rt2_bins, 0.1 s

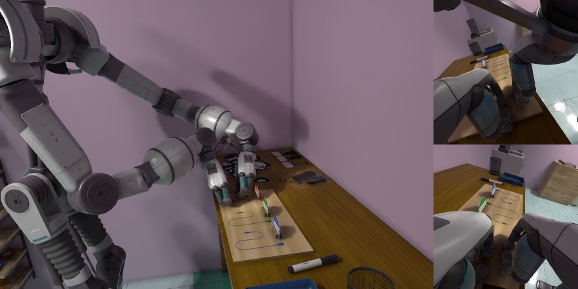R 566 64 8, 27 11 -96, 5 -99 -10, 0, tips 24 47 133, 28 66 135, 9 55 81. L 605 104 12, -25 -14 -96, -23 97 -8, 3, tips 24 -42 134, 27 -75 135, 9 -54 93. Base. Camera 622 -949 535, -8 96 -28, 99 6 -8

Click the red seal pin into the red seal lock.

0 128 128 128 128 128 128 255 128 128 128 128 128 128 128 128 128 128 128 128 128 128 128 249 128 128 128 128 128 128 128 128 128 128 128 128
